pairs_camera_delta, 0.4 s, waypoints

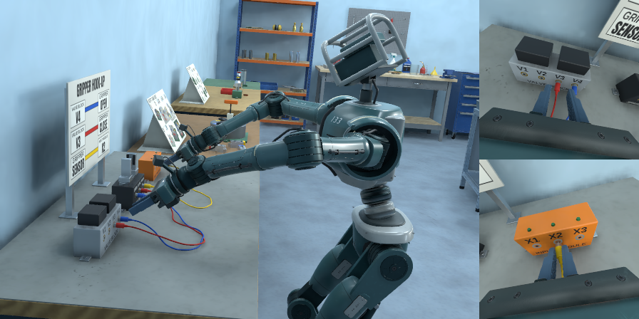R -287 15 2048, -85 50 17, 3 -26 96, 12. L -280 131 1429, -85 50 17, 4 -26 97, 31. Base. Camera 608, 7 -96 -25

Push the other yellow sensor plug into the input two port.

R: position x=-15 y=-2 z=+0 rotation rx=+0.0 ry=-0.1 rz=+0.2 grip=-12 | L: position x=-1 y=+0 z=+0 | base forward=+0 left=+0 turn_left=+0.0
